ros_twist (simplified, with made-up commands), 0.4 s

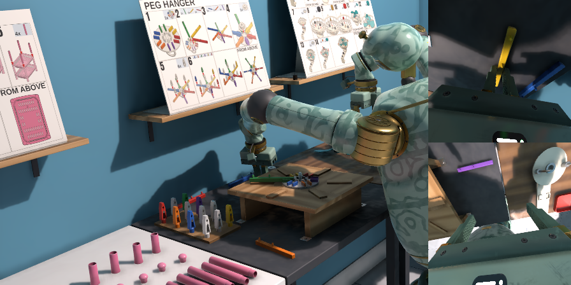R 358 -126 189, 1 -1 -100, 0 -100 1, 110. L 649 48 17, 4 -20 -98, 97 24 -1, 14. Base. Camera -496 1411 610, 69 -69 -24, -72 -69 -9

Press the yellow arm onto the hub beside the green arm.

right_twist: {linear: {x: 0.000, y: 0.000, z: 0.000}, angular: {x: 0.00, y: 0.00, z: 0.00}}
right_gripper: {position: 0.110}
left_twist: {linear: {x: -0.004, y: 0.001, z: 0.012}, angular: {x: 0.01, y: -0.02, z: -0.02}}
left_gripper: {position: 0.000}
cmd_vel: {linear: {x: 0.000, y: 0.000}, angular: {z: 0.000}}
